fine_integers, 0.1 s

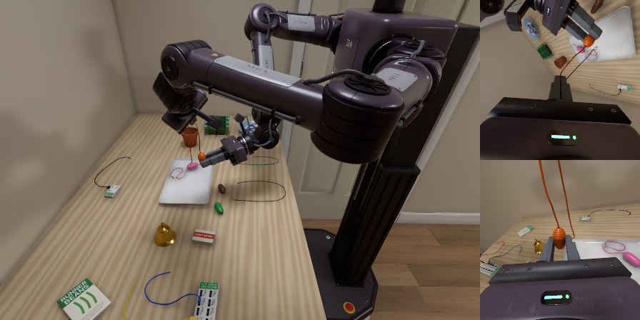R 521 128 951, 90 36 -25, 33 -93 -17, 22. L 549 127 1087, 5 -76 -65, 56 56 -61, 1. Base. Camera 400 776 1404, 2 -83 -56, -100 -4 3
52085,12836,95103,-22391,-2321,-16709,2168,54869,12722,108721,7492,25119,-11287,50,0,0,0

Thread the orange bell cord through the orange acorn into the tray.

52084,12831,95107,-22391,-2321,-16709,0,54874,12657,108236,7493,25119,-11288,40,3,2,0
